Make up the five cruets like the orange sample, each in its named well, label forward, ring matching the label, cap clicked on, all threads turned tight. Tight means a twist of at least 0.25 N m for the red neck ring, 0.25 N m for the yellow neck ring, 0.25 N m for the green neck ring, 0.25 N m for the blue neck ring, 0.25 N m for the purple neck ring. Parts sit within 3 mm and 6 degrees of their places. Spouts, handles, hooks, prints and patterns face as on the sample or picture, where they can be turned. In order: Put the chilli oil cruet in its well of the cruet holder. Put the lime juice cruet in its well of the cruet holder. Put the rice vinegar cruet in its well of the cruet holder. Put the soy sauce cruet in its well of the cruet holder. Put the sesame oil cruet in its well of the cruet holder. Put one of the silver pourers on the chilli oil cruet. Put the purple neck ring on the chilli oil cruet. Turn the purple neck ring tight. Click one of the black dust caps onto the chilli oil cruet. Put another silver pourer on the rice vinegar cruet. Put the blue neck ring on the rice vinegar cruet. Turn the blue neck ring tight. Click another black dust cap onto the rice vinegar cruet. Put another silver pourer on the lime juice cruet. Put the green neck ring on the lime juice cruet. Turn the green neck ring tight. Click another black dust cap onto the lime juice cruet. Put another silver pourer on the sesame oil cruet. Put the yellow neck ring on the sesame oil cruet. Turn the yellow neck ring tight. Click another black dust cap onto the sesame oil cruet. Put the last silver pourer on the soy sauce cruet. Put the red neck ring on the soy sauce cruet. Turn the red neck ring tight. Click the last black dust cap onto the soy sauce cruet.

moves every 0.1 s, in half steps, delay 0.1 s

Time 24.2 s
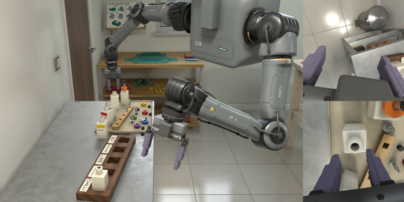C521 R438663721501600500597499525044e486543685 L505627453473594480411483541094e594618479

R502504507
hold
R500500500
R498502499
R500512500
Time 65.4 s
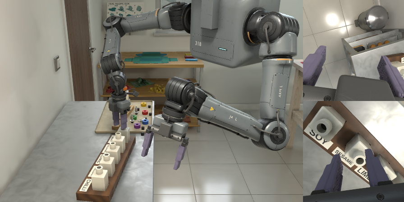C521 R462657580500600499574499432041e454555644 L505627452473594480411483541094e594618479

R541502592500466500500
R539512596501464498500
R534516594501466498500
R529518595500464500500
R523520595500464500500
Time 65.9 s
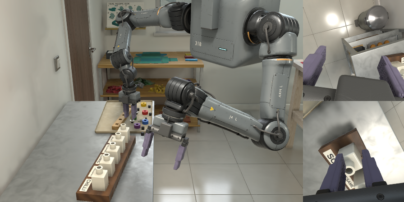C521 R472659606501600499592499460031e467550667 L505627453473594480411483541094e594618479

R516520597500464500500
R505520598500464500500
R501520599500464500500
R495518599500462500500
R488518601500464500500e554476534
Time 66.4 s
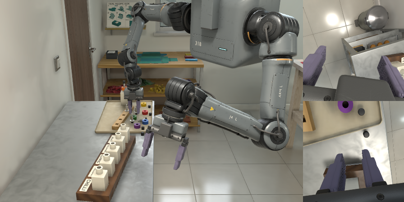C521 R475665634501600500600499494031e485542684 L505627453473594480411483541094e594618479

R481520601499464502500e546482527
R480522598499466502500
R481528597500468500500
R482534586500472500500
R487536561502480501500
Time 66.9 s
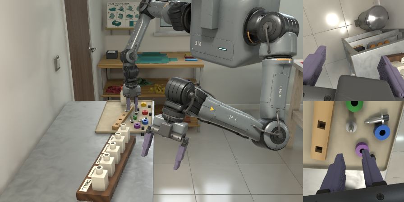C521 R470672661501600500597499526031e495537690 L505627453473594480411483541094e594618479

R492536531502488501500
R496522511
hold
R501500503500500500500
hold
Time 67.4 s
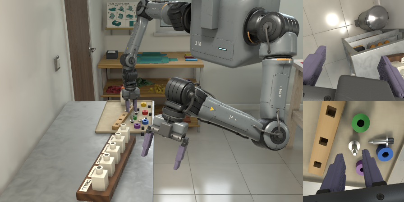C521 R468678668501600500594499533031e492539688 L505627453473594480411483541094e594618479

R501502498
R503512499
R504524501
R502536501
R500542500
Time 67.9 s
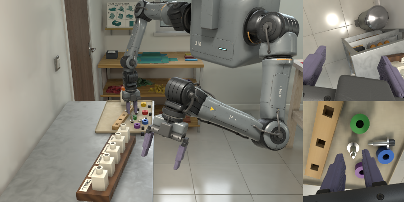C521 R469681668501600500594499533031e490541687 L505627453473594480411483541094e594618479

R501540498
R502534501
R500518500
hold
R500500500
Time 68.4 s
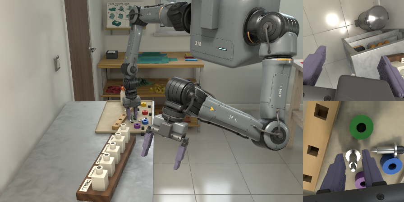C521 R469690668501600500594499533031e482547682 L505627452473594480411483541094e594618479

R500500500500500500469
hold
hold
hold
hold
hold
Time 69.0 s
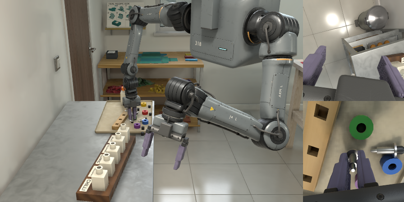C521 R469690668501600500594499533012e482547682 L505627453473594480411483541094e594618479

hold
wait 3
R499484497500498500500
R496466492500496500500
R490456472500488500500
R482456442500480500500
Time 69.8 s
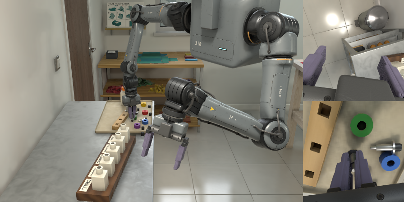C521 R469686667501600500594499535011e485544684 L505627452473594480411483541094e594618479

R475464419500476500500
R470472407500472500500
R469478403500470500500
R469480403500468500500
R469480403500468500500
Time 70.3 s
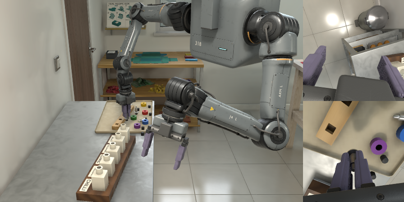C521 R462677645500600500583500556011e482544682 L505627453473594480411483541094e594618479

R469480403500468500500
R469482403500466500500
R471482403500466500500
R473480404501466498500
R477480405501466498500
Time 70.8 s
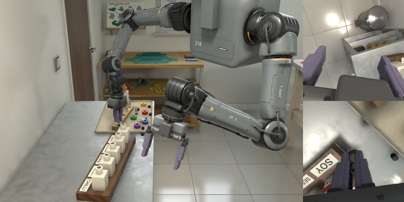C521 R454671618500600500561500580011e470551670 L505627453473594480411483541094e594618479

R480482404500464500500
R482482404500464500500
R483482405500466500500
R485482405500466500500
R490482405500466500500
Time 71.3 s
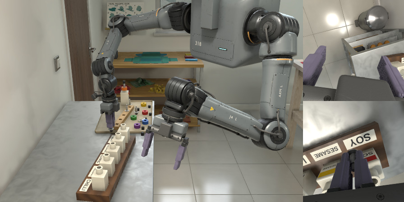C521 R448666591501600501530499595011e458556652 L505627452473594480411483541094e594618479

R492480403500466500500
R492480403499466502500
R495482402499466502500
R497482401500464500500
R500480399500464500500
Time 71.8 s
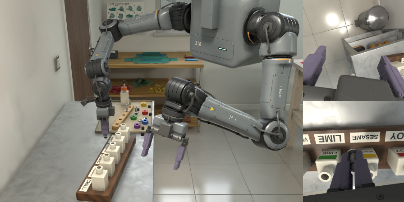C521 R446660564500600501497499600011e450558629 L505627453473594480411483541094e594618479

R502480400500466500500e492488405
R504480399500468500500
R504480399500468500500
R506480399498468499500
R506480399498470499500
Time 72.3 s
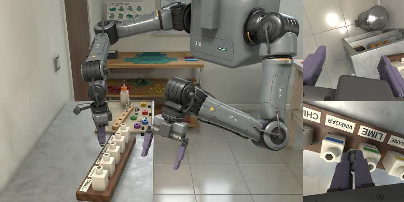C521 R447655536500600501465499594011e449556602 L505627452473594480411483541094e594618478

R504482399500470500500
R505490401499472502500
R505500409499476502500
R503514436500484500500
R501522463500490500500
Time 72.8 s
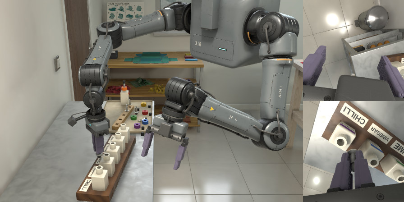C521 R448652509500600501440499580011e457554575 L505627452473594480411483541094e594618478

R500518485
hold
hold
hold
R501506498
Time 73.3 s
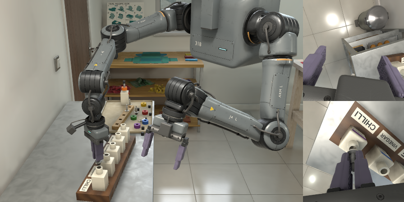C521 R449655504500600501437499578011e461556569 L505627453473594480411483541094e594618478

R501514498
R500522500
R500524500
R502522501
R500516500
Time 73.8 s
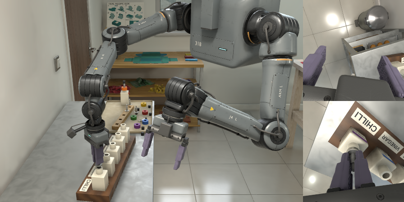C521 R449659503500600501437499578011e462559568 L505627453473594480411483541094e594618479

R498508499
hold
hold
R502502501500500500516
hold
hold
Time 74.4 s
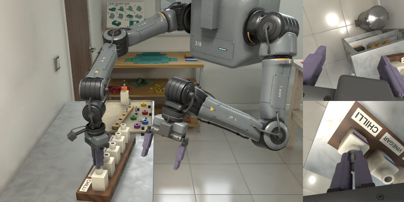C521 R449661503500600500437499578011e463560567 L505627452473594480411483541094e594618479

hold
hold
hold
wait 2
R500476500500496500500
R499452502500494500500
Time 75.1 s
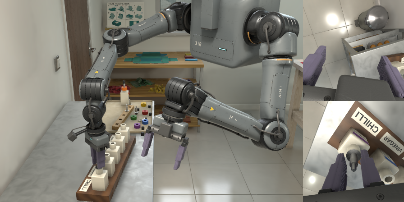C521 R449661503500600501437499577027e463560567 L505627453473594480411483541094e594618479

R498438508500492500500
R504440522500490500528
R511460554500488500500
R516484584500486500500
R519504600501484498500e463488593
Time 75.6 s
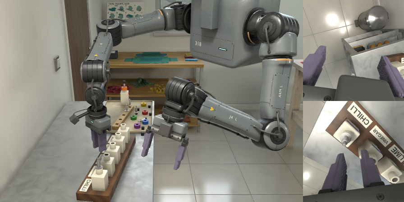C521 R450647512499600500429499571027e456552577 L505627452473594480411483541094e594618479

R520512605501482498500
R522516605500480500500
R521518607500480500500
R522518605501482498500
R520518605501480498500
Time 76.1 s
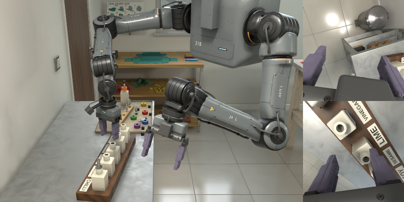C521 R456651541499600500418499557055e448550604 L505627453473594480411483541094e594618479

R520518605500480500500
R521518607502480501500
R522518605501478498500
R520518605501478498500
R519518606500480500500e529494595
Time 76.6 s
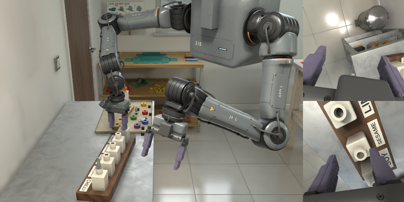C521 R461656571500600500408500539055e449551631 L505627452473594480411483541094e594618479

R520518605500480500500e536492595
R518516604500480500500e544492595
R519518606500478500500
R519518606500478500500
R520518605500480500500
